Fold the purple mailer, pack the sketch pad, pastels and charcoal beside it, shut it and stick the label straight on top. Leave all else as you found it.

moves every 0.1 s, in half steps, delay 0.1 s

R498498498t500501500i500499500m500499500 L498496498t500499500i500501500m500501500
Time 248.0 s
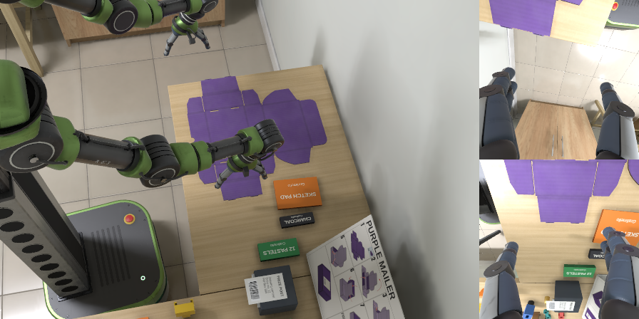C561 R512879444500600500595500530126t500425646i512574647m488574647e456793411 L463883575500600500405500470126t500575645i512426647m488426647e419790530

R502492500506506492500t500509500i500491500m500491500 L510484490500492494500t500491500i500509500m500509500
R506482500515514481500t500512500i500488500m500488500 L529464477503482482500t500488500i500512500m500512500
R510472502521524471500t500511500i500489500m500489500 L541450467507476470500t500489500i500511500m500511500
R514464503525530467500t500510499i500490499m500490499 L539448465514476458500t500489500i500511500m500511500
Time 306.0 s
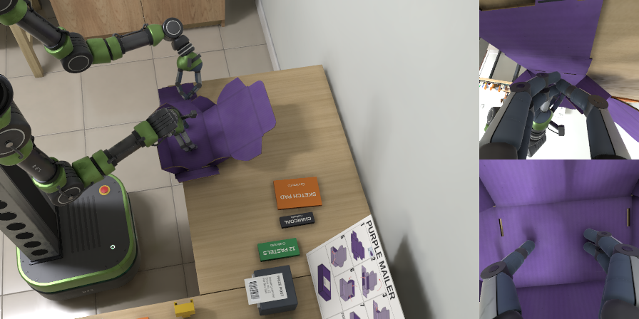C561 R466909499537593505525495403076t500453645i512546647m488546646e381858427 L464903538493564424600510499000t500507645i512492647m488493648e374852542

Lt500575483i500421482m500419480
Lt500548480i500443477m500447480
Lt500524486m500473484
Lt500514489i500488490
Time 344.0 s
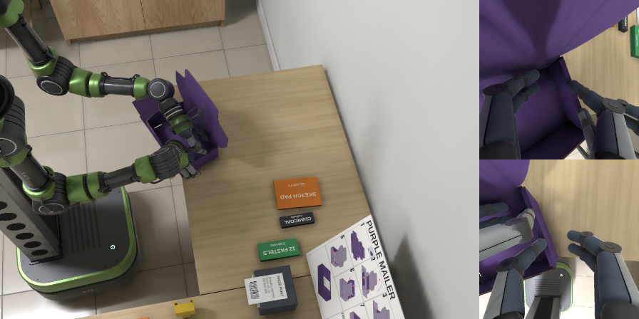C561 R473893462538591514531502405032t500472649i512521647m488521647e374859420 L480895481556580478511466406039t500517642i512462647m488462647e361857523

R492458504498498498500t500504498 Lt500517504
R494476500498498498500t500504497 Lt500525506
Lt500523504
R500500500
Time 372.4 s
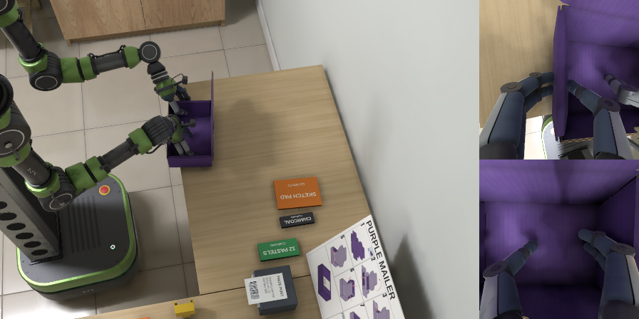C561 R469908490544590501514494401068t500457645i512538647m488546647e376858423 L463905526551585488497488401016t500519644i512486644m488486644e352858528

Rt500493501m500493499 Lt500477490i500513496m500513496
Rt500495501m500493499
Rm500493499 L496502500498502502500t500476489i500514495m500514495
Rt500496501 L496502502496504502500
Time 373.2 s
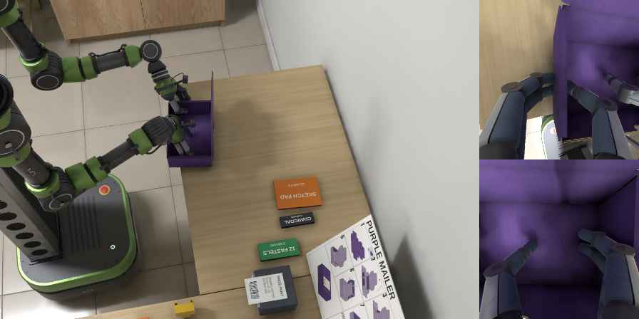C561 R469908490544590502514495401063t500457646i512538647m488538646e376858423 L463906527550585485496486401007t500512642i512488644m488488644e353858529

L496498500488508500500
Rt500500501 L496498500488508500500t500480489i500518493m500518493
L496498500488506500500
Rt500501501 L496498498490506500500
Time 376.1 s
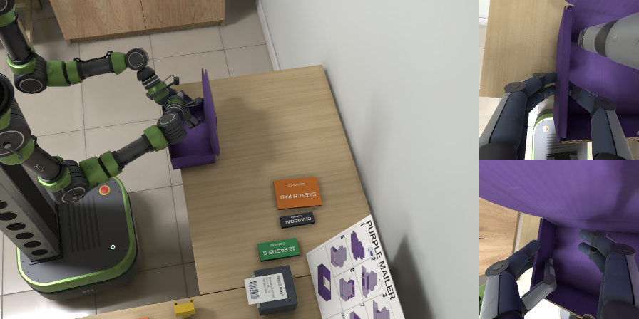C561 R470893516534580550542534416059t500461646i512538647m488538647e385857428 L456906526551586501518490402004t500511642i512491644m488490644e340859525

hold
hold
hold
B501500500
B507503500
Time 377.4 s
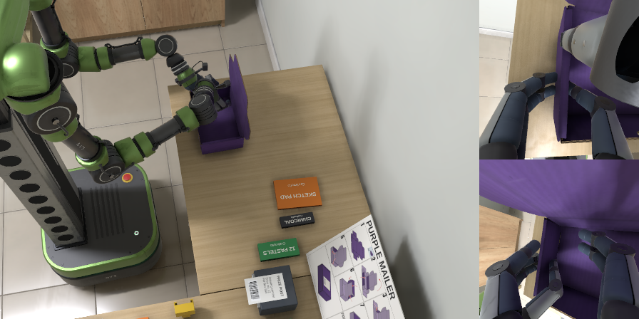C561 R496894536535579550541535416059t500461646i512538647m488538647e411857446 L482906543551586501519490402004t500511642i512491644m488490644e365858542

B517506500
hold
hold
hold
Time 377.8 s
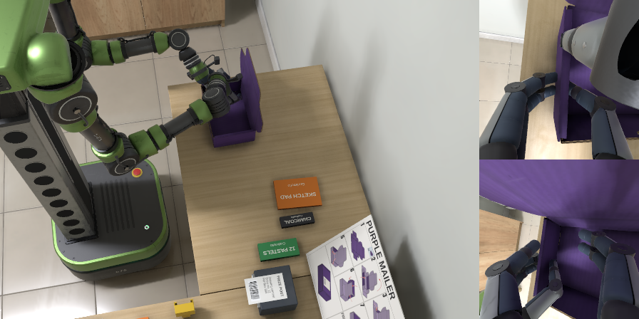C561 R503894541535579550542535416059t500461646i512538647m488538647e418857451 L490906548551586501519490402004t500511642i512491644m488490644e372858547

hold
Lt500484492i500513493m500513494
Lt500486494i500512494m500511495
Lt500483492i500514493m500514494
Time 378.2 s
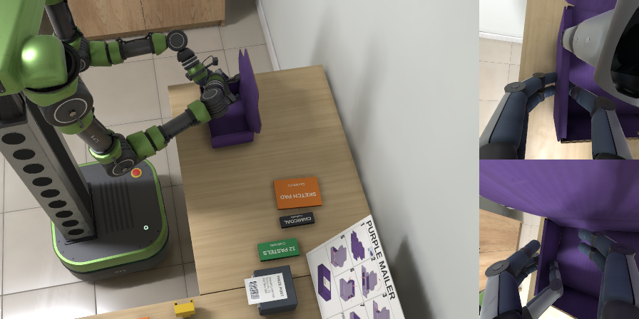C561 R502894541535579550542535416059t500461646i512538647m488538647e418857451 L489906547551586501519490402004t500511642i512491644m488490644e372858547

Lt500481490i500516492m500516492
Lt500479489i500517492m500517492
R498498498 Lt500478488i500518491m500518491
hold
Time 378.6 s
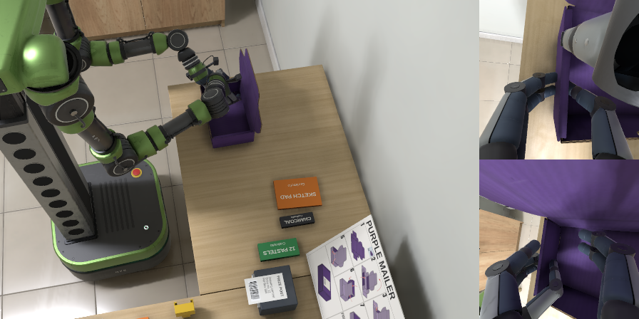C561 R502894541535579550542535416059t500461646i512538647m488538647e418857451 L489906548551586501519490402004t500511642i512491644m488490644e372858547

hold
R496512498500502500500 L498498500
R494526496500504500500
R494534494
R496536494 Lt500483493i500514494m500515494
R498534492 Lt500485494i500513495m500513495
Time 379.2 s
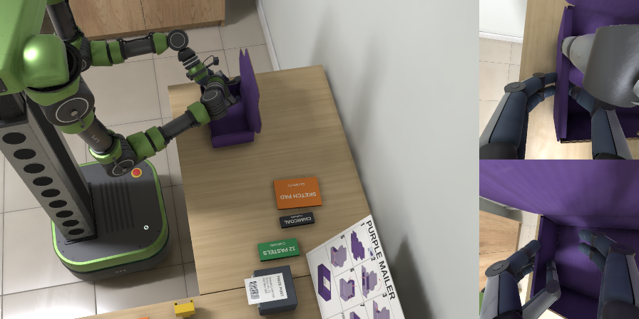C561 R502897540535579550540535415060t500461645i512538647m488538647e417857450 L489906548551586501519490402004t500511642i512491644m488490644e372859547

R498542492 Lt500482492i500515493m500515493
R498548492 Lt500479489i500518491m500518491
R496554492t500506501 Lt500478487i500519490m500519490
R496552494t500510501 Lt500477488i500520490m500520491
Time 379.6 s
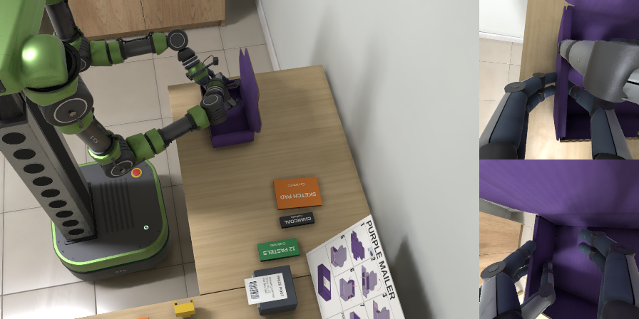C561 R503899539536577552540538416067t500454645i512538647m488538647e417857450 L489906548551586502519491402004t500511643i512490644m488490645e373858547

R494550496t500514502 L500500498
Rt500518502
Rt500521501
Rt500525501
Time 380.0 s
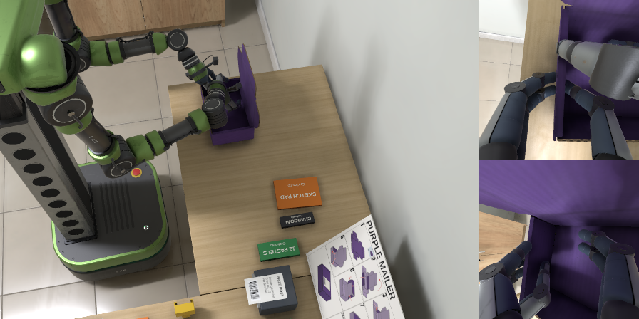C561 R503900539536576555540541418073t500447645i512538647m488538647e417857449 L489906548551586502519491402003t500510643i512490645m488490645e373858547

Rt500528500
Rt500530500
Rt500531499
Rt500531498
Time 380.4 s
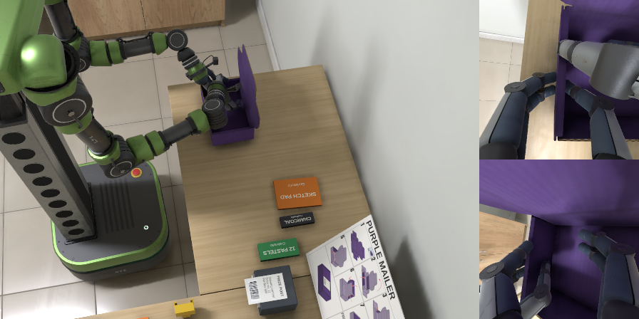C561 R503900539535576555540541418070t500451645i512538647m488538647e417857449 L489906548551586502519491402004t500511643i512490645m488490645e373858547

Rt500531498
Rt500530497
R496542498t500530497
R494534500
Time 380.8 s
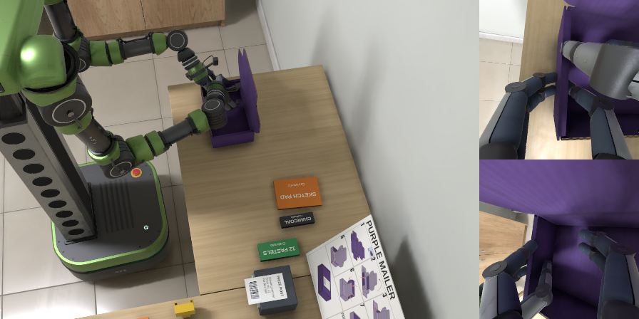C561 R503899539535575556540541418064t500457645i512538647m488538647e417857449 L489906548551586502519491402004t500511644i512491644m488491645e373858547

R494524504
R494514506t500528496
R494506506
R496500506
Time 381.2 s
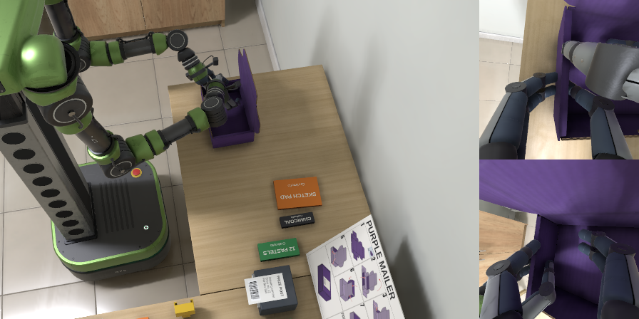C561 R502899540535576554540540418058t500463646i512538647m488538647e417857449 L489906548551586502519491402003t500511644i512491644m488491645e373859547

R498486502t500520496 Lt500476486
R500468494t500517496
R505450476t500513497
R510434446t500509498 Lt500474485i500516492m500518491
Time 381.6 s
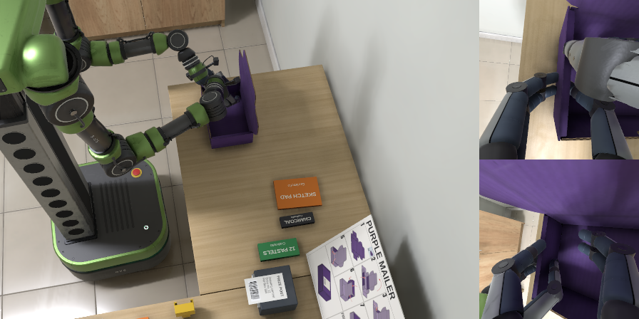C561 R501897541535579551540537416048t500472645i512538647m488538647e417857450 L489906547551586501519490402003t500513644i512493644m488491645e373859547

R511430416498502498500t500491501
R510434392494504496500t500482503 Lt500479489i500514493m500514493
R507442376490508494500t500482502 Lt500481491i500512495m500512495
R501450364484510489500 Lt500478489i500514493m500514493
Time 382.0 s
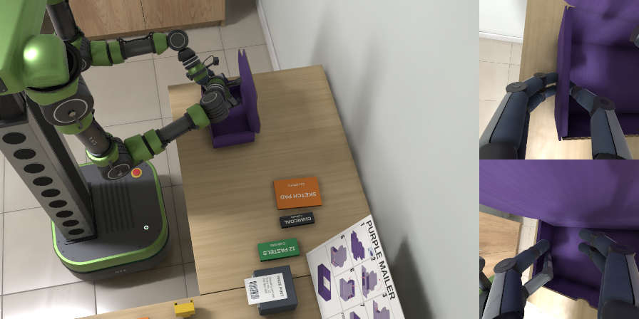C561 R503886530536579549540535415048t500473645i512538647m488538647e414858447 L489906548551586501519490402004t500512644i512492644m488492645e372859547

R493456354480514487500 Lt500476487i500517492m500517492
R489458350479514485500t500498500 Lt500474485i500518491m500518491
R490460348479516483500
R490460348479516483500t500499500
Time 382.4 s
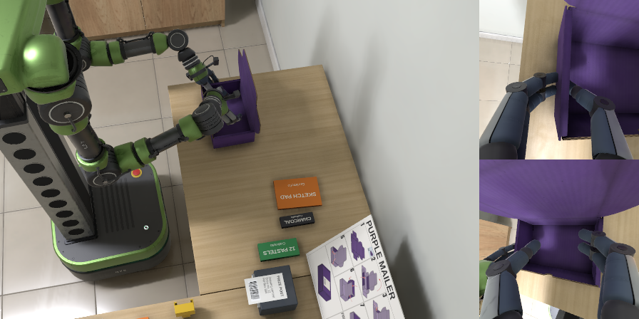C561 R503878508544581539536524410059t500462646i512538647m488538647e406859442 L489906548551586501519490402004t500512644i512492644m488491645e372858547

R491466368480514487500
R493476412
hold
R499496486498502498500
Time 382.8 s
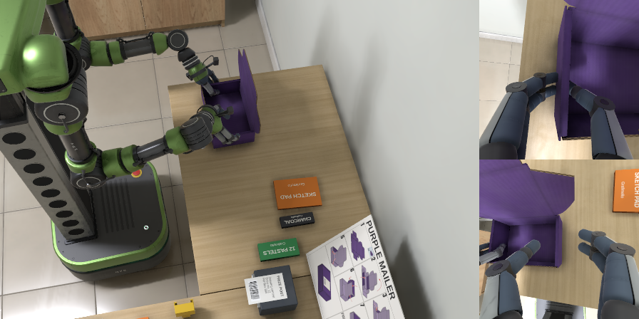C561 R502873486553580528531513406059t500461646i512538647m488538647e398858440 L489906548551586502519490402004t500512644i512492644m488491645e372858547

R498500498
hold
hold
hold
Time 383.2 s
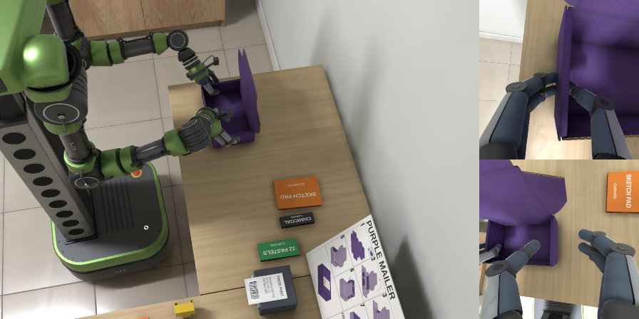C561 R502872484554580527530512405059t500461646i512538647m488538647e397858440 L489906548551586502519490402004t500512644i512492644m488491645e373858547

hold
Rt500497500i500503500m500503500
Rt500482501i500518501m500518501
Rt500461496i500541495m500541495
Rt500446485i500551488m500551488
Rt500453480i500544483m500545483
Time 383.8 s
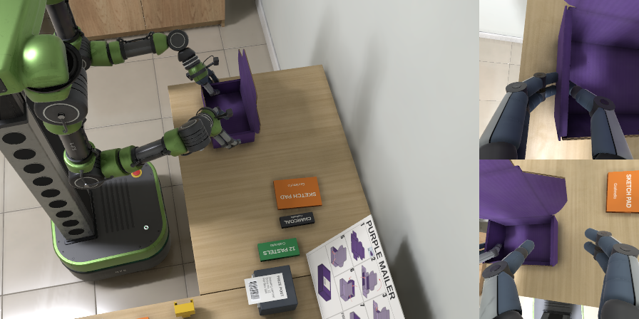C561 R502872484554580527530512405093t500444647i512555648m488555648e397858440 L489906548551586502519490402004t500512644i512492644m488491645e373858547

Ri500529484m500530484
hold
Rm500506495
hold
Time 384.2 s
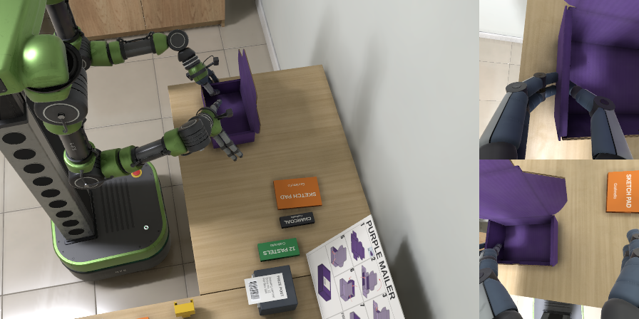C561 R502872484554580527530512405126t500400629i512600631m488601630e397858440 L489906548551586502519490402004t500512644i512492644m488491645e373858547

R505508480t500505503i500494504m500495503 Lt500485493i500510496m500510496
R520524441i500494504 Lt500499500i500501500m500501500
R534542399 Lt500501500i500499500m500499500
R543552373t500502501i500499500m500499500 Lt500502500i500497500m500497500
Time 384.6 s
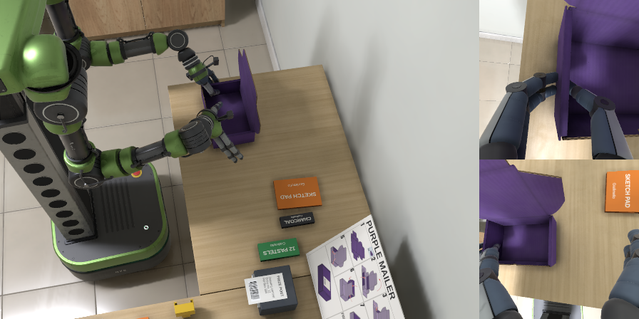C561 R503873483554580527530512405126t500402630i512599631m488600631e397858440 L489906548551586502519490402004t500513644i512492644m488491645e373858547

R549556366498504500500t500499499i500499500m500498501 L498490498502500504500t500503500i500496500m500496500
R557554368498514502500t500499499 L494472494508498512500t500507500i500491501m500491501
R568548386498530506500 L490450494511496518500t500512500i500488501m500488501
R579538417498552512500 L488434498511496520500t500509500i500489501m500489501
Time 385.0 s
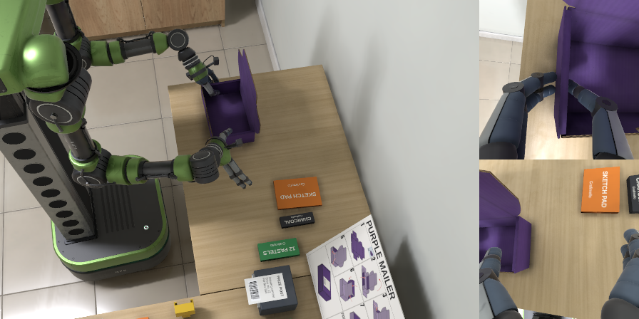C561 R510881464554580527529512405126t500406632i512595633m488596632e402859441 L489905548550586502519491402011t500516645i512488645m488488645e373859547

R586526449497568516500t500498499 L488424508509496516500t500505501i500493501
R589514479497578518500 L489416520i500496501
R586506499497584518500 L490422544504498498500
R584500511497584516500 L493444578507498482500
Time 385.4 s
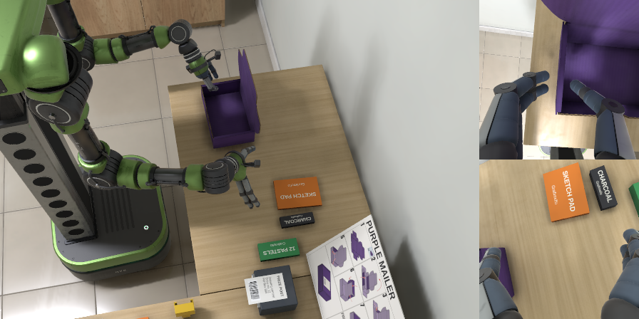C561 R524888449552585508496512401126t500404632i512594633m488596633e410858440 L487893548541591508521499402033t500526645i512477646m488476646e376859548

R583498517497584516500 L496472608509500466500
R585494519497584514500 L497494628510500456500
R585494519497584514500 L499508638512500452500
R585496517497584514500 L499516640512500450500
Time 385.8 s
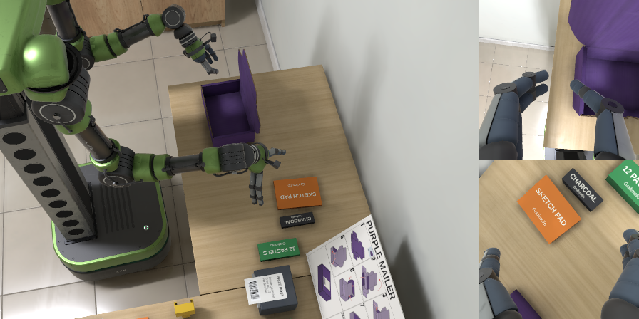C561 R538889450541590484451507413126t500404631i512594633m488596633e421857441 L487886563553584511522500402033t500526646i512476646m488476646e374859547

R587498517497584516500 L500516620512498458500
R588498515497584516500 L499512578507498472500
R574496513498572512500 L499504538505498486500
R548494508498546506500
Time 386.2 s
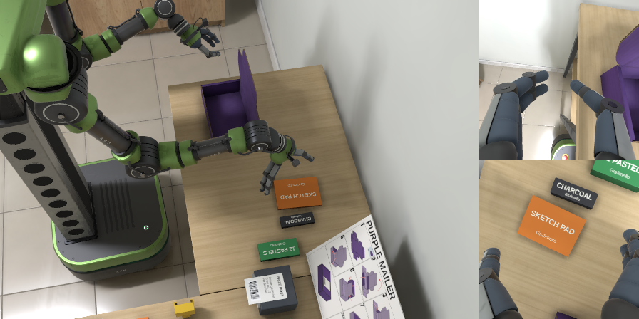C561 R552890452521593468417499445126t500404631i512594633m488596633e441851447 L488889582571569515522500402033t500526646i512476646m488476646e371858545

R520494503500522502500
hold
R498496500 L496498498
hold
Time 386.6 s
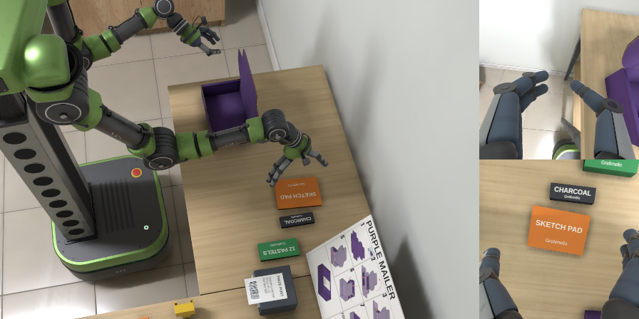C561 R557889453511593464407496463126t500404631i512594633m488596633e450845450 L488889584572567516522500402033t500526646i512476646m488476646e371858545

R500504500500500500500
R502530492
R507562484
R509584476
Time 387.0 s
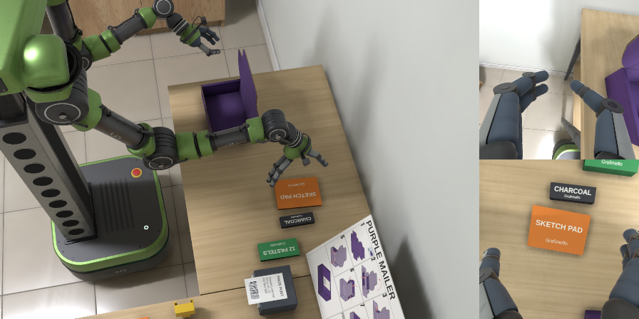C561 R558890453511593464407496463126t500404631i512594633m488596633e451845450 L488889584572567516522500402033t500526646i512476646m488476646e371858545

R509590476
R507576478500500498500
R505562482
R505548484
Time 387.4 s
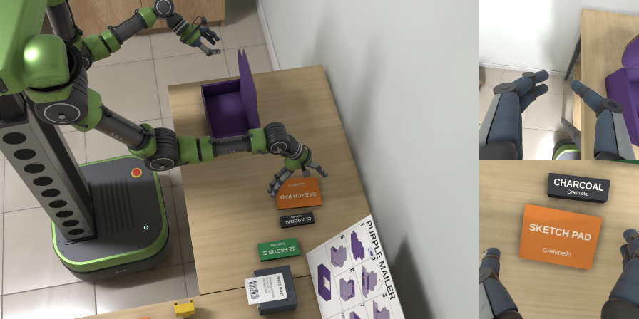C561 R559904449510593464407496463126t500404631i512594633m488596633e452845449 L488889584572567516522500402033t500526646i512476646m488476646e371858545

R503540486
R500528490
hold
hold
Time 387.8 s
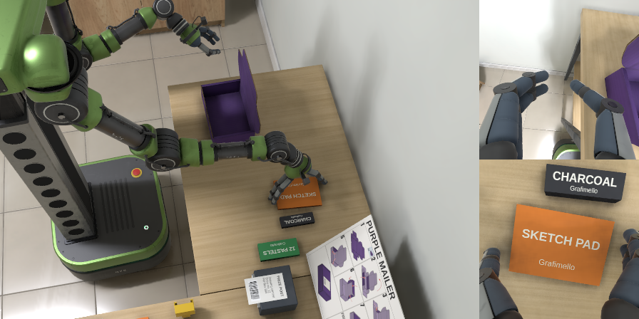C561 R560911447511593464407497463126t500404631i512594633m488596633e453844448 L488889584572567516522500402033t500526646i512476646m488476646e371858545

hold
hold
Rt500511507m500497503
Rm500493505
Rt500511507m500492505
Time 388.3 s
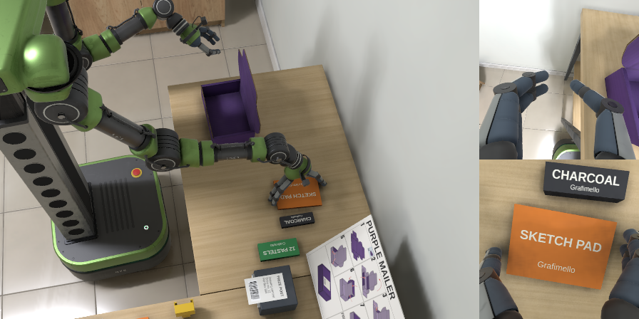C561 R560912447511593464407497463126t500408635i512594633m488595634e453844448 L488889584572567516522500402033t500526646i512476646m488476646e371858545

Rt500511506m500492505
Rt500511506m500492505
Rt500512505m500492504
Rt500512505m500492504
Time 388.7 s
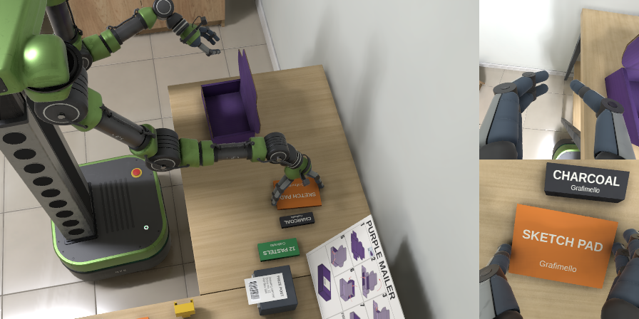C561 R560911447512593464407497463126t500418640i512594633m488586640e453844448 L488889584572567516522500402033t500526646i512476646m488476646e371858545

Rt500512505m500492504
Rt500512504
hold
Rt500511504
Rt500510504m500490505
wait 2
R490476496
R482452495500494502500
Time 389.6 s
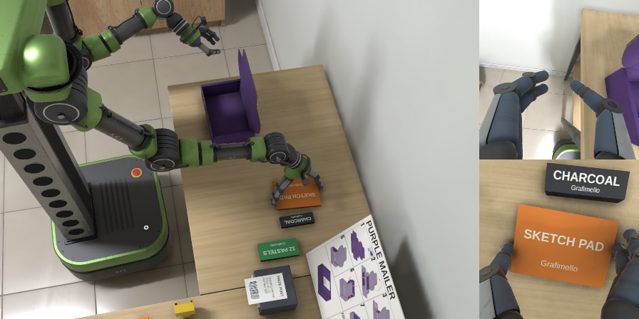C561 R560911447512593465407498463126t500421641i512594633m488586640e453844448 L488889584572567516522500402033t500526646i512476646m488476646e371858545

R470434493500480502500
R460434491500462500500
R448448486500444500500
R442460486500430500500
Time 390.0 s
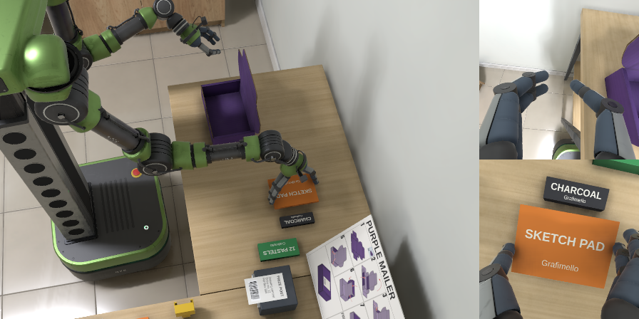C561 R556902446516593466412497452126t500423642i512594633m488587639e447848446 L488889584572567516522500402033t500526646i512476646m488476646e371858545

R438470486500422500500
R439474484500418500500
R439476484500418500500
R439476484500416500500
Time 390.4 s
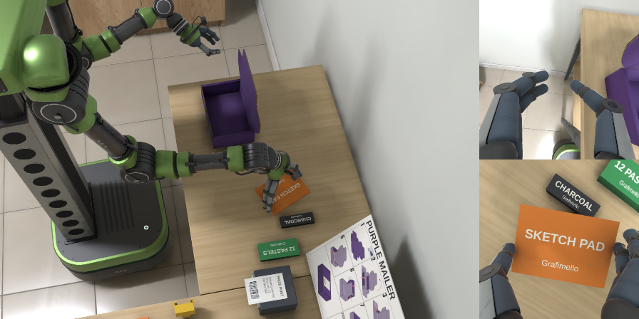C561 R546898443528593476440497420126t500423642i512594633m488587639e435853442 L488889584572567516522500402033t500526646i512476646m488476646e371858545

R441476484500416500500
R441476484500416500500
R439478484500418500500
R438478486500418500500
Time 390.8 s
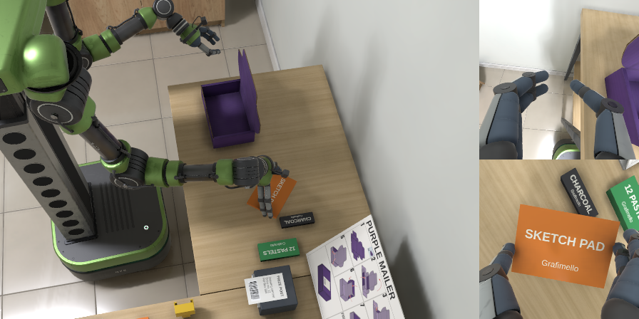C561 R537894441536593491482497402126t500423642i512594633m488587639e429855438 L488889584572567516522500402033t500526646i512476646m488476646e371858545

R434476496500418500500
R432476510500420502500
R426476543500430502500
R425480579500444502500
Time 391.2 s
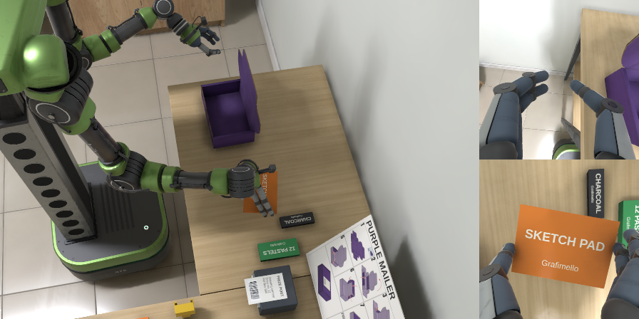C561 R527890441538592507527497404126t500423642i512594633m488587639e427855436 L488889584572567516522500402033t500526646i512476646m488476646e371858545

R430484612500464502500
R435488630
R441488638
R445490642
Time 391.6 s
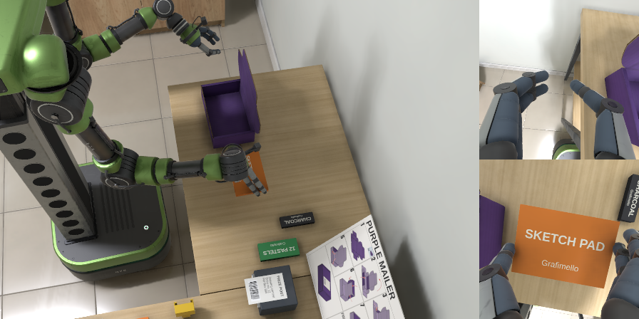C561 R516888459535593514546497411126t500423642i512594633m488587639e422857439 L488889584572567516522500402033t500526646i512476646m488476646e371858545

R447490642500498500500
R449492644
R453492644
R459496647
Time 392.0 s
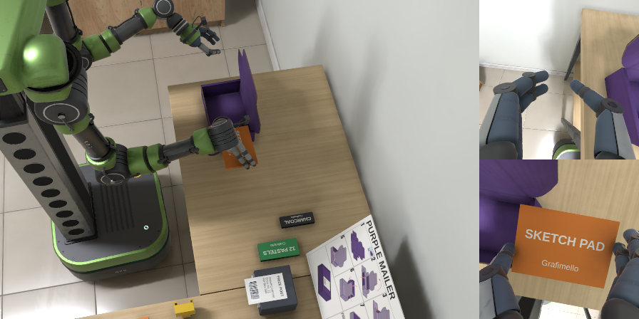C561 R509887479534593514546496411126t500423642i512594633m488587639e416858443 L488889584572567516522500402033t500526646i512476646m488476646e371858545

R465498649
R471500649502500500500
R475502649
R479502643
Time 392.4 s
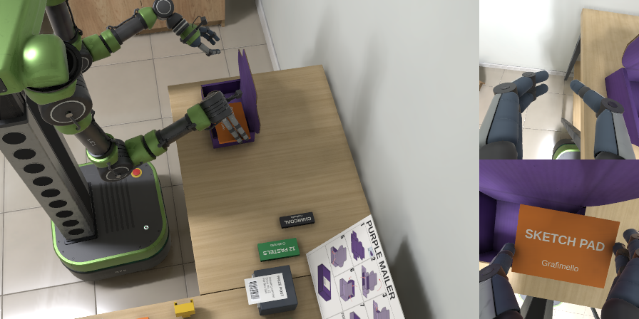C561 R502887506534593514546496411126t500423642i512594633m488587639e416858446 L488889584572567516522500403033t500526646i512476646m488476646e371858545

R484502603
R490500558
R495498520
hold
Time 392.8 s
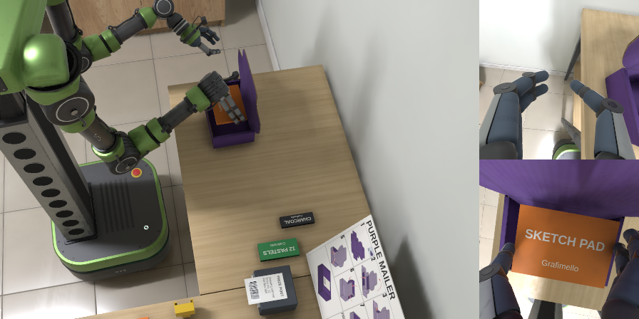C561 R500887522534593514546496411126t500423642i512594633m488587639e419856452 L488889584572567516522500402033t500526646i512476646m488476646e371858545

hold
hold
R498540502
R498580504
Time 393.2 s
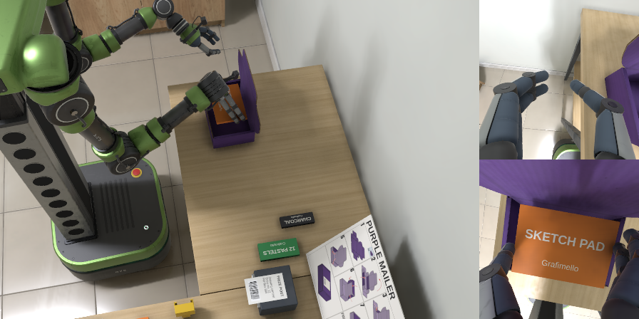C561 R500887522534593515546497411126t500423642i512594633m488587639e420856452 L488889584572567516522500402033t500526646i512476646m488476646e371858545

R498612502
R500614500
R500594498
R500568498
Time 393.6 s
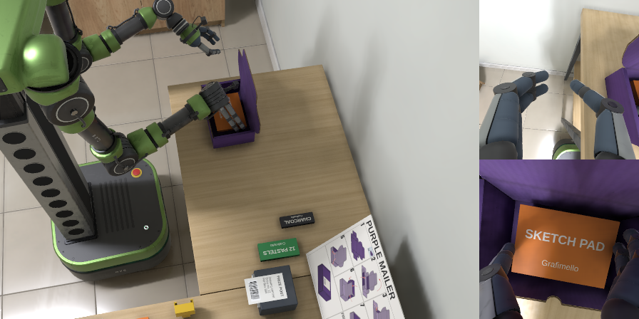C561 R500904523534593515547497412126t500423642i512594633m488587639e418857451 L488889584572567516522500402033t500526646i512476646m488476646e371858545

R498538498
hold
hold
hold
